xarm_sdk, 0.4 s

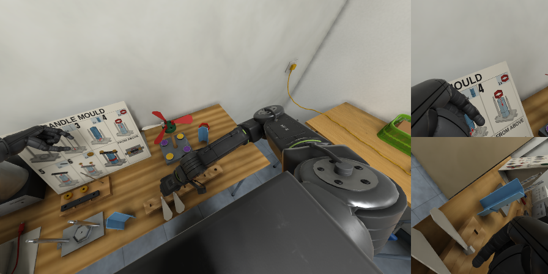R 316 13 81, 20 1 -98, -4 100 0, 8, tips 12 25 105, 13 54 105, 5 37 62, -8 33 55, -18 33 50. L 536 243 293, -6 -57 -82, -98 21 -7, 16, tips 13 -19 105, 13 -60 106, 5 -36 62, -9 -33 56, -18 -33 50. Base. Head -27 54. Camera 118 -33 655, 53 -27 -81, -46 -89 0
right.set_servo_cartesian([315.9, 13.0, 81.0, 179.9, 11.3, -177.7])
right.set_gripper_position(83)
right.move_thumb(12.3, 24.8, 104.8)
right.move_index(12.9, 53.7, 105.5)
right.move_middle(5.4, 36.9, 62.3)
right.move_ring(-8.5, 33.3, 55.1)
right.move_little(-18.1, 33.3, 49.9)
left.set_servo_cartesian([535.8, 242.8, 293.3, -174.9, -34.7, -105.0])
left.set_gripper_position(172)
left.move_thumb(13.1, -19.3, 104.7)
left.move_index(12.8, -60.1, 105.6)
left.move_middle(5.2, -36.3, 62.4)
left.move_ring(-8.6, -33.4, 55.8)
left.move_little(-18.4, -32.5, 50.4)
base.move(0.0, 0.0, 0.0)
head.move(-27.5, 53.5)

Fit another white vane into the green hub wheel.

right.set_servo_cartesian([317.2, 13.9, 75.1, 179.9, 11.5, -177.8])
right.move_thumb(12.4, 24.6, 104.9)
right.move_index(12.1, 53.9, 105.5)
right.move_middle(5.3, 36.8, 62.2)
right.move_little(-17.4, 33.3, 49.2)
left.set_servo_cartesian([536.1, 243.1, 292.9, -174.9, -34.7, -105.0])
left.set_gripper_position(170)
left.move_thumb(13.7, -18.8, 104.7)
left.move_index(12.4, -59.0, 105.6)
left.move_middle(4.8, -36.2, 62.0)
left.move_ring(-8.6, -33.4, 55.7)
left.move_little(-18.2, -32.5, 50.5)
base.move(0.0, 0.1, 0.0)
